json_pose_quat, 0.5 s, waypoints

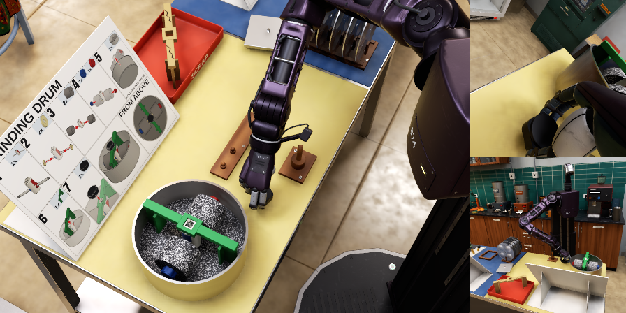R 349 -138 874, 0 0 -100, 40 92 0, 40, tips 13 11 104, 20 64 105, 5 65 105, -8 33 50, -18 33 45. Base. Camera 468 514 2060, -5 -54 -84, -99 11 -1
{"arm": {"position": [0.349, -0.138, 0.874], "rotation": [0.001, -0.204, -0.979, 0.000], "gripper": 0.040, "thumb": [0.013, 0.011, 0.104], "index": [0.020, 0.064, 0.105], "middle": [0.005, 0.065, 0.105], "ring": [-0.008, 0.033, 0.050], "little": [-0.018, 0.033, 0.045]}, "base": [0.000, 0.000, 0.000]}

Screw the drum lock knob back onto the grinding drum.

{"arm": {"position": [0.348, -0.139, 0.904], "rotation": [-0.004, -0.204, -0.979, 0.001], "gripper": 0.025, "thumb": [0.015, 0.040, 0.098], "index": [0.019, 0.051, 0.103], "middle": [0.005, 0.050, 0.102], "ring": [-0.008, 0.034, 0.048], "little": [-0.018, 0.034, 0.043]}}
